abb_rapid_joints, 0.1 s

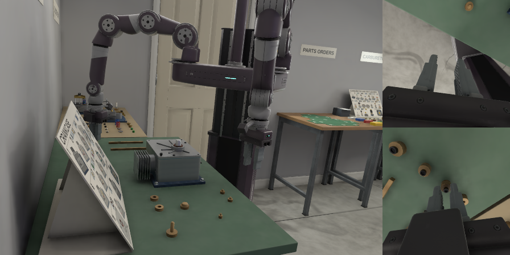R joints 62 74 12 87 0 8 -74, 240 -522 39, -1 1 -100, 22 -97 -1, 17. L joints 9 25 74 95 0 -14 148, 245 217 101, 0 0 -100, -39 -92 0, 32. Torso joints 907. Base. Camera 1172 485 426, -85 -47 -23, -50 86 8
T_ROB_R: MoveAbsJ [61.6,74.4,12.2,86.6,-0.5,7.6,-74.2], vmax, fine, tool0;
T_ROB_R: g_MoveTo 16.6;
T_ROB_L: MoveAbsJ [9.1,24.8,74.1,95.0,0.1,-13.9,147.7], vmax, fine, tool0;
T_ROB_L: g_MoveTo 32.3;
Set_torso [907.1];
Set_base [0.0,0.0,0.0];

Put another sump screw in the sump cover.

T_ROB_R: MoveAbsJ [61.7,75.5,12.2,85.6,-0.5,7.3,-74.2], vmax, fine, tool0;
Set_base [0.0,0.1,0.0];
